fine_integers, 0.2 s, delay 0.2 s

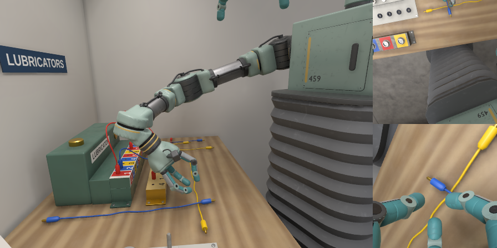R 460 -143 72, -61 20 -76, 73 -24 -65, 28, tips 0 -22 147, 19 11 146, -19 11 147. L 382 -22 519, 0 0 -100, 0 -100 0, 142, tips 0 82 147, 71 -41 147, -71 -41 147. Base. Camera 689 376 384, -39 -89 -23, -91 40 -3
45958,-14291,7239,-20402,-14769,5389,2838,0,-2188,14683,1930,1132,14648,-1939,1101,14711,38211,-2215,51861,-31407,-7,48,14210,0,8202,14656,7109,-4105,14653,-7107,-4105,14654,0,0,0

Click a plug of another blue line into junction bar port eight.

42890,-13108,4325,-19573,-16086,5903,1218,0,-1288,14321,1010,563,14196,-887,459,14195,38199,-2222,51868,-31408,-6,60,14210,0,8202,14656,7110,-4105,14652,-7109,-4106,14652,-1,0,1
